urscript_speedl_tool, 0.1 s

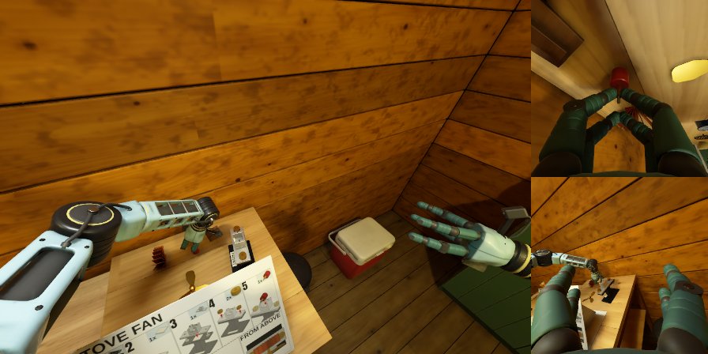R 353 344 275, -76 7 65, 62 37 69, 112, tips 19 -66 131, 19 66 131, -19 66 131, -19 -66 131. L -297 660 411, -47 88 -1, 1 0 -100, 2, tips 19 8 130, 19 -10 131, -19 -5 130, -19 5 130. Base. Camera 714, 0 62 78, 100 0 0

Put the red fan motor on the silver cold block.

speedl(in_tool([0.000, 0.000, 0.000, 0.00, 0.00, 0.00]), a=5) # right
rq_move(0) # right
set_thumb([0.000, 0.000, 0.000]) # right
set_index([0.000, 0.000, 0.000]) # right
set_middle([0.000, 0.000, 0.000]) # right
set_ring([0.000, 0.000, 0.000]) # right
speedl(in_tool([-0.005, 0.000, -0.004, 0.00, 0.00, 0.00]), a=5) # left
rq_move(255) # left
set_thumb([0.000, 0.000, 0.000]) # left
set_index([0.000, 0.000, 0.000]) # left
set_middle([0.000, 0.000, 0.000]) # left
set_ring([0.000, 0.000, 0.000]) # left
set_base([0.000, 0.000, 0.00])
